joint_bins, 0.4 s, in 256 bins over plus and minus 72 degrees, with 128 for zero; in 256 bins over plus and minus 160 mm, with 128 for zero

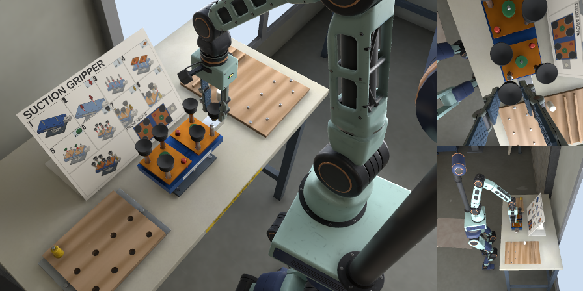R joints 14 11 0 125 0 45 -96, 390 -92 1002, 0 -1 -100, 99 -14 0, 40. Torso joints 384. Base. Camera 43 483 1794, 29 -50 -82, -86 -51 0

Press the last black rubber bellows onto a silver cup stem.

126 130 129 129 128 125 131 57 128 128 128 128
